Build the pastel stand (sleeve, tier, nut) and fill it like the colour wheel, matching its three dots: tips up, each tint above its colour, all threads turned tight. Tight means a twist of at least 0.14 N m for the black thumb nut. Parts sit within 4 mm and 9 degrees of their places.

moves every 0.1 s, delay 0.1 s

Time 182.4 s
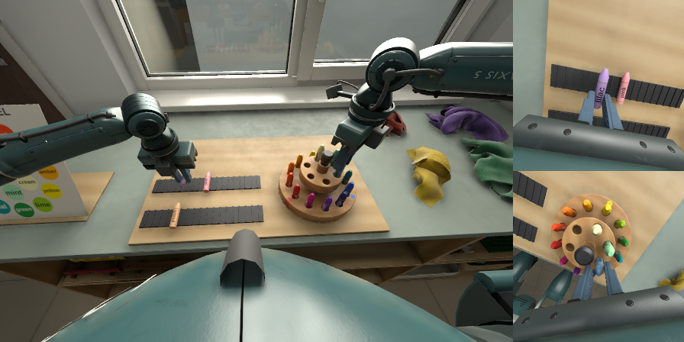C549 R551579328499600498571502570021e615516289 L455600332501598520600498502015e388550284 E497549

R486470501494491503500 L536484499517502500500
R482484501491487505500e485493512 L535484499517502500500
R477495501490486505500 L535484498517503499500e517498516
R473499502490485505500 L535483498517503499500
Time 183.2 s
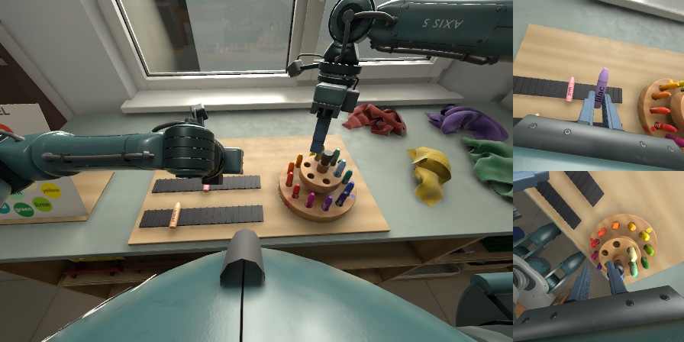C549 R531570329493595469537531587029e597515303 L486585331506575566600498494015e408550299 E497549

R472501502490486506500 L535482497518502500500e538496518
R472501502490486506500 L535482498518502499500e538493516
R472501502491486505500 L534484497516502499500
R473501502492488504500 L532486497513502500500
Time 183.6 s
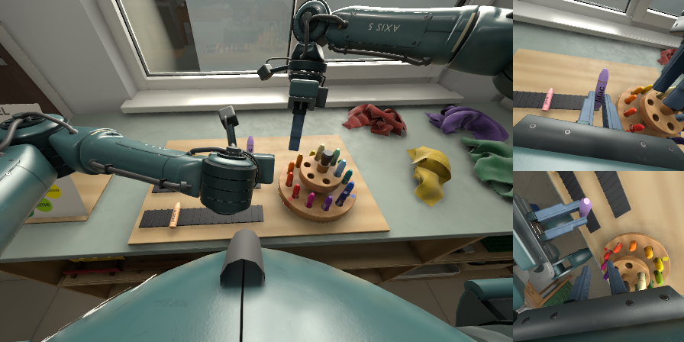C549 R519570330493589454516546587029e583519311 L501577329508556583600499491015e424548306 E497549

R478501502495493503500 L525491497508501500500
R484501502 L516497498
R490500501 L510500499
R493500501 L506500500
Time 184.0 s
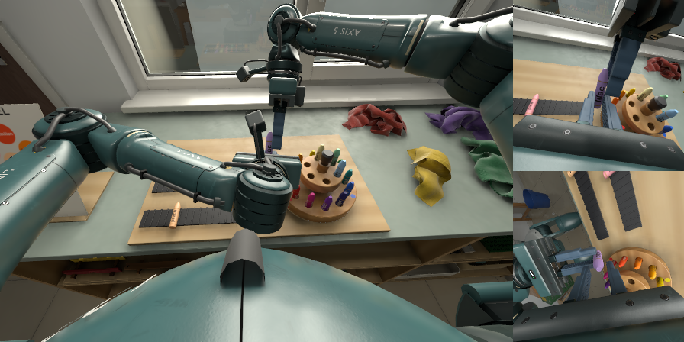C549 R511571331494586450509551586029e575521314 L510575329509550586599500490015e434548308 E497549

R496500501 L503500500
L502501499
hold
R500500500 L500500500
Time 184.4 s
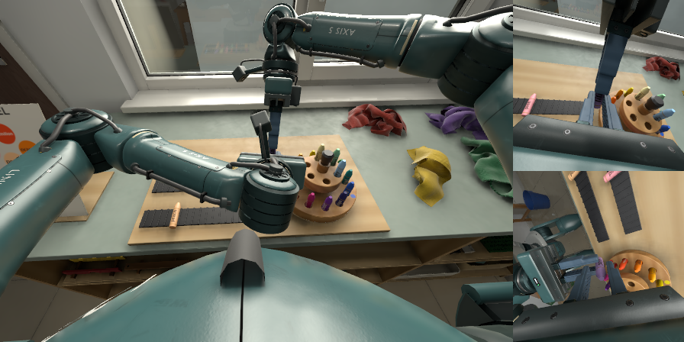C549 R510571331494586450509550586029e574521314 L510575328509550586599500490015e435549308 E497549

hold
hold
R500500500500500500481
R500499501
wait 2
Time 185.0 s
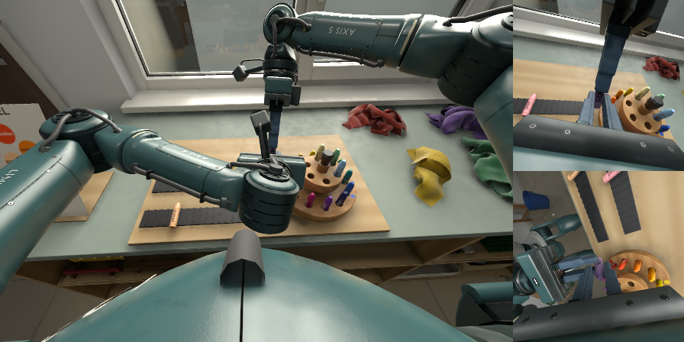C549 R510571331494586450509550586015e574521314 L510575328509549587599500490015e435548308 E497549

R500499499500500500494
hold
R500500499500499500494
R500500499500499500504
hold
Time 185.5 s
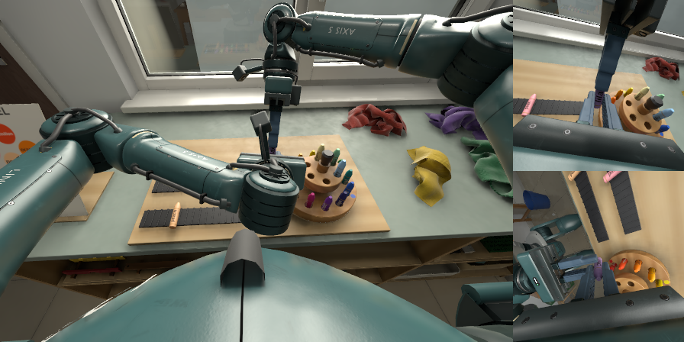C549 R510571331494586450509550586015e574521314 L510575328509549587599500490015e435548308 E497549

L500501501499500500510
L500501501499500500507
hold
hold
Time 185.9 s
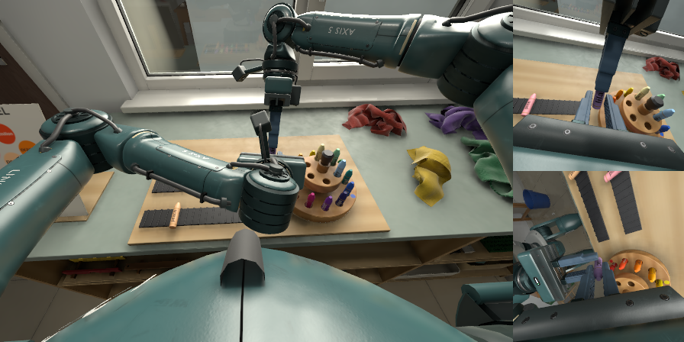C549 R510571331495586450509550586015e574521314 L510575328509550586599499490022e435549308 E497549

R500500501 L500499499
R500499504 L499497494
R502498505501501499500 L497494489499500501500
R508499501503507498500 L486496491493499501500e490497499
R515499496506513496500 L475501496487498500500e474491497
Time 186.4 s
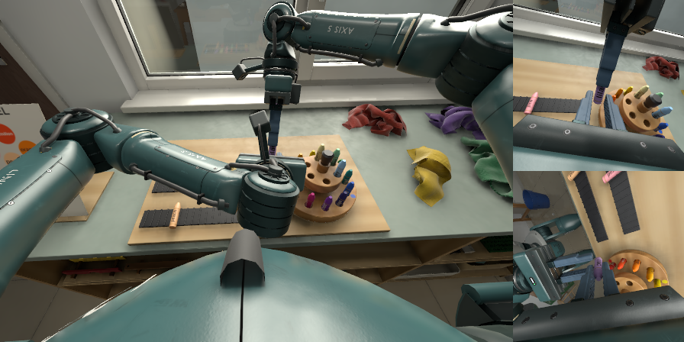C549 R511570332494587451511549586015e575520313 L509574325509552585599500490022e434548308 E497549

R518499494507515495500 L471507500484498500500e465488495
R519498494507516495500 L472512503483498500500e466495492
R519499494506516495500e526487486 L473515505483498501500e468503490
R519499494506516495500 L474517506483497501500e471507489
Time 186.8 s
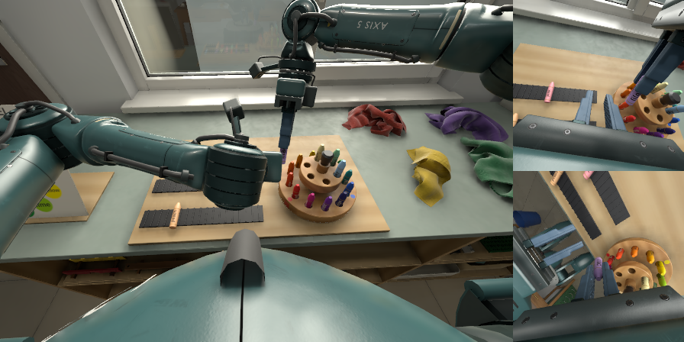C549 R519570330490592462534539586015e588516308 L497577326506570571600498493022e419546305 E497549

R519499494507515495500 L474517507483497500500e473506488
R520499494507515495500 L475517507483498500500
R520499494506515495500 L475517506484498501500
R519499494506515495500 L475516506484497501500
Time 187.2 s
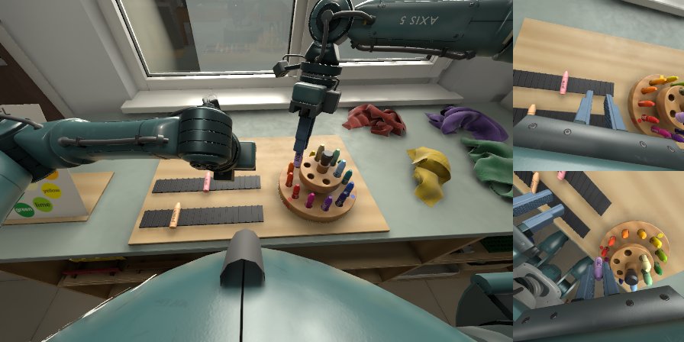C549 R527570327490596474555527579015e598511302 L486585329504586551600497497022e408549300 E497549

R519499494507516495500 L475516507483497500500
R520499495507516494500 L474516507483498500500
R520499495507515495500 L475515506484498501500
R520500494507515495500 L476515505484498501500
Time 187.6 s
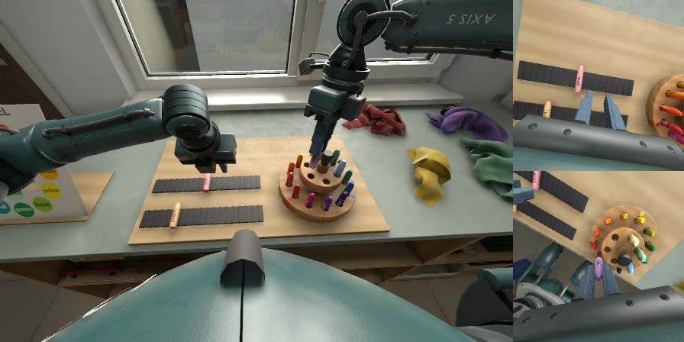C549 R534569325492599485572516567015e604510296 L476591331502595531600498501022e402550296 E497549

R518503495507516495500 L478517504484497500500
R515507496506515495500 L482520503485497500500
R510512497505512496500 L489521502488498501500
R506515498503508497500e501499498 L496518501492499501500
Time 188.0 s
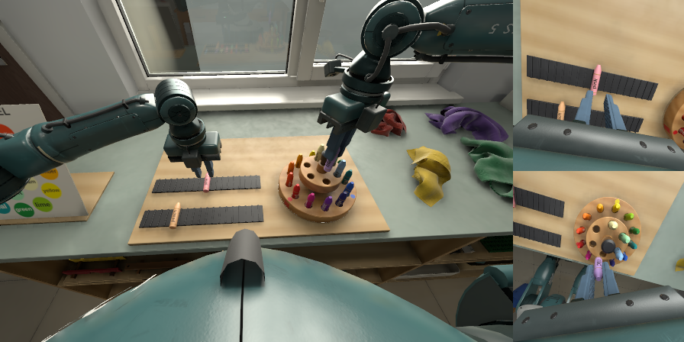C549 R543571323498600497588503548015e611509290 L466600333501600506600499506022e400553294 E497549

R502511499502504498500 L499511500496500500500
hold
R500500500500500500500
hold
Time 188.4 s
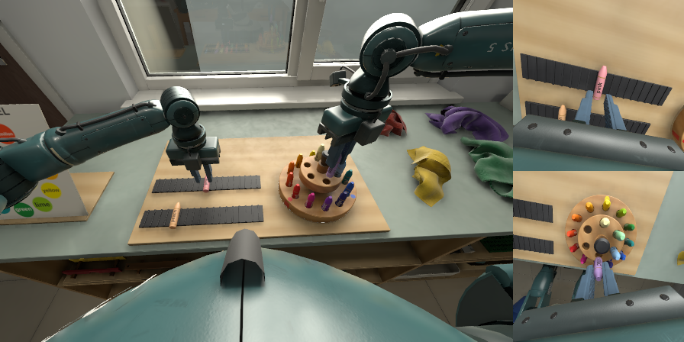C549 R544575323500600500590500543015e611508290 L466604333501600500600500506022e401555294 E497549

hold
hold
R500508501 L500508500
R500515501500501500500 L500516499
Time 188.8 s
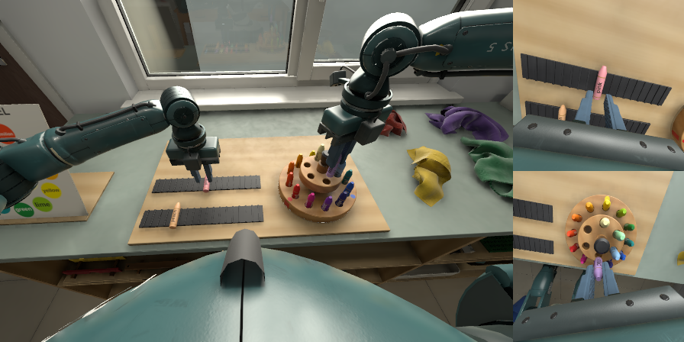C549 R544576323500600500590500543015e610509290 L466605333500600500600499506022e401555294 E497549

R500516500 L500518499e500504499
R500512500 L500514500
R500512500 L500508501
R500512500 L500504500500500500489
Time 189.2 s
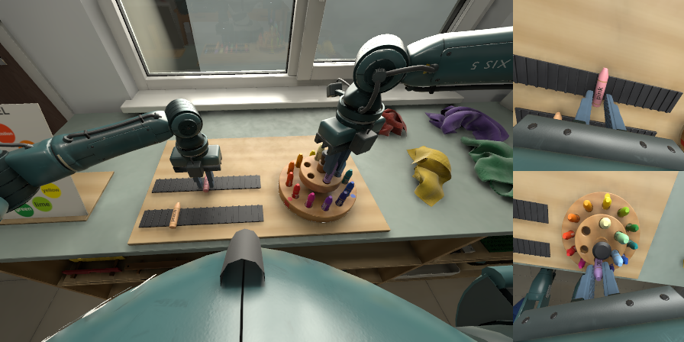C549 R544581323500600500590500543015e610510291 L466610333500600500600500506022e401556293 E497549

R500511500
R500510500
R500506500
R500502500
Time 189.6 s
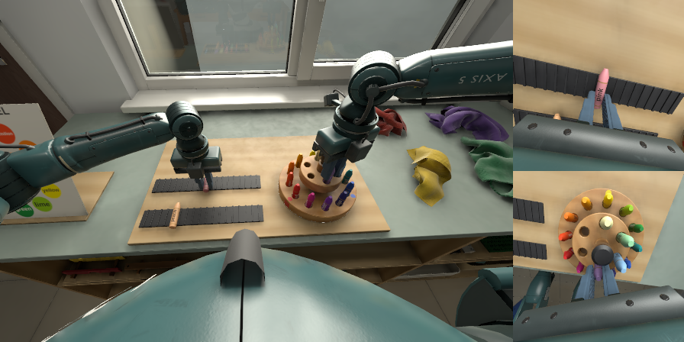C549 R544586323500600500590500543015e610513292 L466611333500600500600500506015e401557293 E497549

L500500500500500500494
L500500500500500500504
R500501500500500500510 L500499500
R500501500500500500507 L500493501502500500500
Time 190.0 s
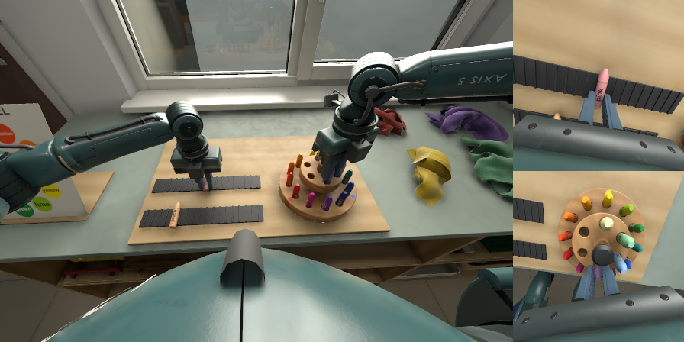C549 R544586323500600500590500543019e610513292 L466611333500600500600500506015e401557293 E497549

R500499500 L501486501505500500500
R500489500499498501500 L504479501508501500500
R499477500499497501508 L509476500511502500500
R496466502498495502500e497486496 L515479499514502500500
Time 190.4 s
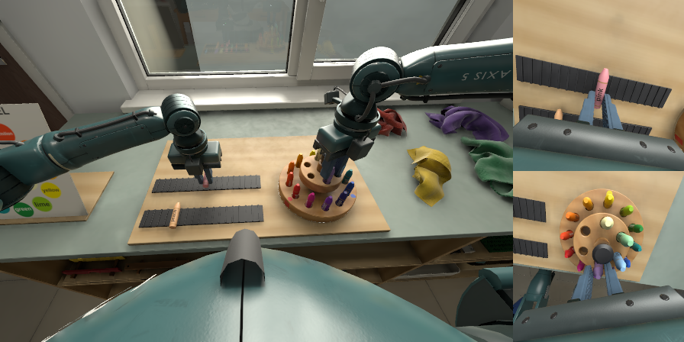C549 R544583323499600499590501544022e610512292 L467604333501600509600499505015e400555293 E497549

R491462502496491502500 L519483498515502500500
R488472503494487504500 L522485498516502499500
R487487503493484505500 L522486498516502499500
R486496503492483505500 L522486498516503500500
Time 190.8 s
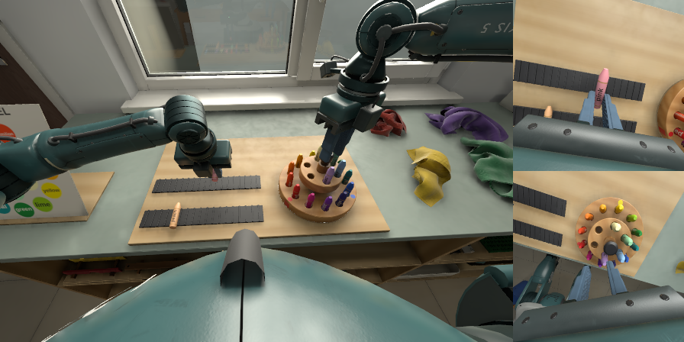C549 R539570324495599491580510559030e607508293 L477596332502594535600498501015e402553296 E497549

R484499504492483506500 L522485498515503500500
R482501505493483506500 L522484498515502499500
R482502505493483506500 L522485498516502499500
R481502505492483506500 L522484498516502500500
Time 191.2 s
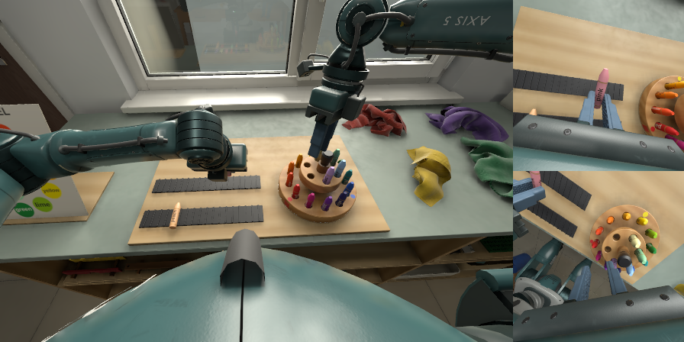C549 R532570326490597477561524576030e601511299 L486589331504583555600497497015e409552300 E497549

R482501505492482505500 L523484497516502500500e521493512
R482501505493482505500 L522484497516503500500e521494510
R482501505493483506500 L522484497515503499500e521495509
R482502505492483506500 L522484497515502499500
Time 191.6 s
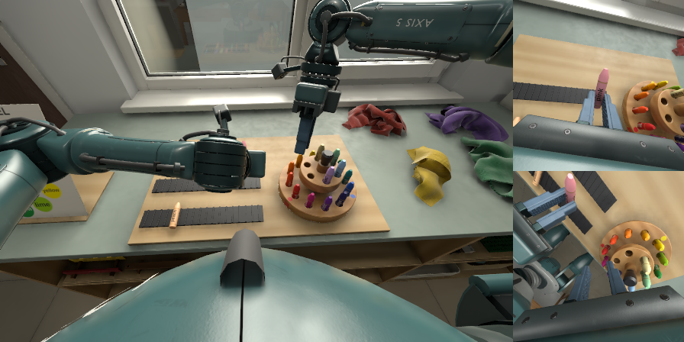C549 R525570328491593465540536585030e594514305 L495583330506570571600498493015e416550303 E497549

R483502505492483506500 L522484497515502500500
R482501505493484506500 L523485497514502500500
R482501504494485505500 L523488497511502500500
R483501504496490503500 L519494497506501500500
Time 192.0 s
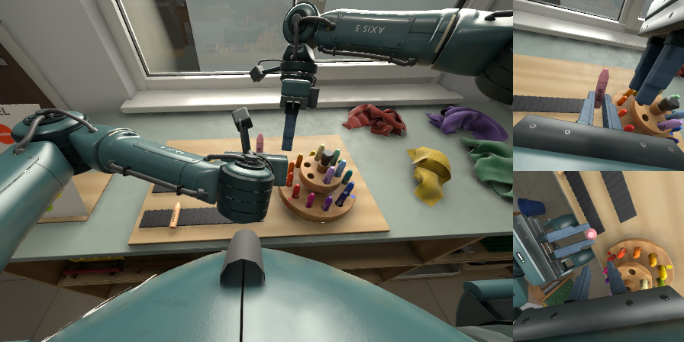C549 R517571330493588453515548586030e583519311 L505576329509553584599500490015e427548307 E497549

R485501503 L513498498
R488500502 L508500499
R492500501 L505500500
R496500500 L503500500
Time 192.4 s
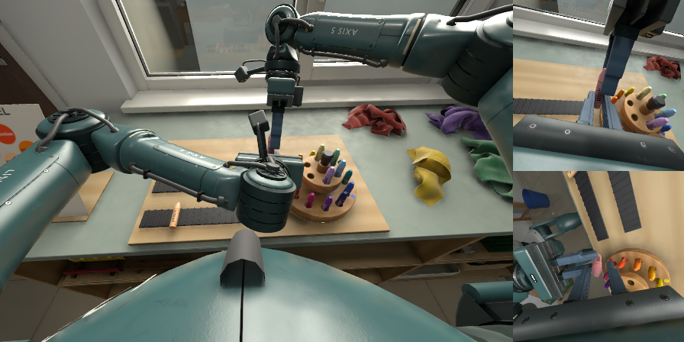C549 R511571331495586450509550586030e574521314 L510575329509550586599500489015e434548308 E497549

R498500500
hold
hold
hold
R500500500500500500481
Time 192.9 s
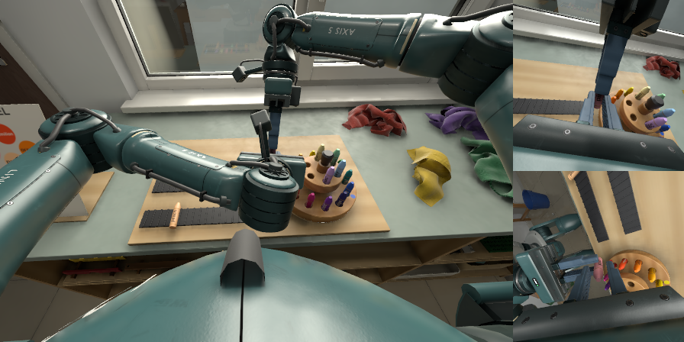C549 R510571331494587450509550586030e574521314 L510575328509550586599500489015e435548308 E497549

R500499501
hold
hold
R500500500500500500494
